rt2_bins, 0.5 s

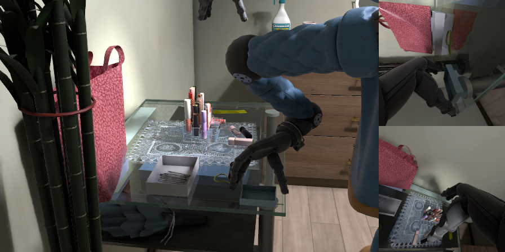R 539 -129 388, 0 0 -100, 100 0 0, 96, tips 17 -13 122, 29 106 124, 6 107 125, -18 107 121. L 349 80 33, -23 73 -64, -93 -37 -9, 96, tips 17 12 122, 29 -106 123, 6 -107 125, -18 -107 121. Camera 20 982 550, 46 -81 -36, -88 -48 -3

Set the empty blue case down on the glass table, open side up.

0 128 128 128 128 128 128 0 128 128 128 128 128 128 128 128 128 128 128 128 128 128 186 128 128 128 0 128 128 128 128 128 128 128 128 128 128 128 128
